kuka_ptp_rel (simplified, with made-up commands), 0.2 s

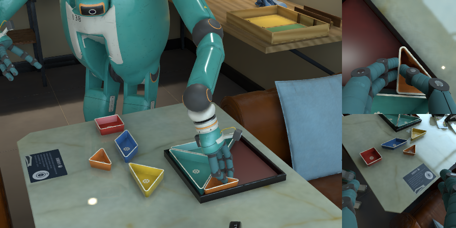R joints 42 37 -23 103 85 -81 35, 438 -52 939, 0 73 -68, 97 16 17, 126, tips 0 -75 146, 12 74 147, -12 74 147. L joints 42 50 -25 45 -141 77 -4, 482 602 731, -1 33 -94, 100 3 0, 0, tips 0 7 144, 12 -7 146, -12 -7 146. Torso joints 486. Base. Camera 1499 909 1441, -82 -37 -44, -40 92 -3

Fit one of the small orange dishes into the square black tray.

L: PTP_REL {A1 0.13, A2 -0.15, A3 -0.08, A4 -0.36, A5 -0.05, A6 -0.19, A7 -0.07}
L: SET_thumb({thumb_x 0.0, thumb_y 20.1, thumb_z 12.5})
L: SET_index({index_x 0.0, index_y -17.0, index_z 9.0})
L: SET_middle({middle_x 0.0, middle_y -18.0, middle_z 10.0})
